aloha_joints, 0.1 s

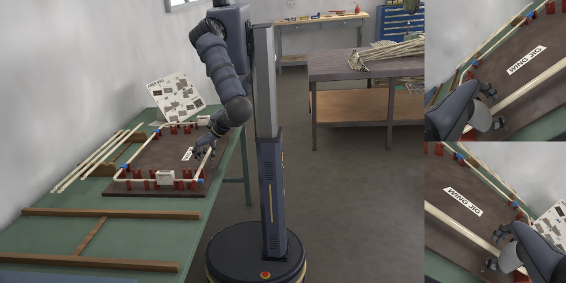R joints -38 40 -50 121 -54 -56 84, 165 -152 865, 9 1 -100, 100 2 9, 38, tips 14 20 125, 24 74 125, 6 73 125, -10 40 66, -22 40 58. L joints -34 40 -57 120 -56 -62 89, 156 147 865, 9 0 -100, -100 -2 -9, 37, tips 14 -20 124, 24 -73 125, 6 -73 125, -10 -41 65, -22 -40 58. Torso joints 896. Base. Camera -301 1628 1562, 25 -89 -37, -97 -23 -11
[-0.592, 0.706, -0.987, 2.096, -0.973, -1.078, 1.548, 0.39, 0.014, -0.020, 0.124, 0.024, -0.073, 0.125, 0.006, -0.073, 0.125, -0.010, -0.041, 0.065, -0.022, -0.040, 0.058, -0.660, 0.691, -0.867, 2.110, -0.944, -0.969, 1.460, 0.40, 0.014, 0.020, 0.125, 0.024, 0.074, 0.125, 0.006, 0.073, 0.125, -0.010, 0.040, 0.066, -0.022, 0.040, 0.058, 0.896, 0.000, 0.000, 0.000]

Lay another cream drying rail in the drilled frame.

[-0.606, 0.718, -0.985, 2.135, -0.971, -1.095, 1.531, 0.38, 0.015, -0.020, 0.124, 0.024, -0.072, 0.125, 0.006, -0.072, 0.125, -0.010, -0.041, 0.067, -0.022, -0.040, 0.059, -0.674, 0.701, -0.865, 2.146, -0.940, -0.986, 1.444, 0.40, 0.014, 0.020, 0.125, 0.024, 0.074, 0.125, 0.006, 0.073, 0.125, -0.010, 0.040, 0.066, -0.022, 0.040, 0.059, 0.896, 0.000, 0.000, 0.000]
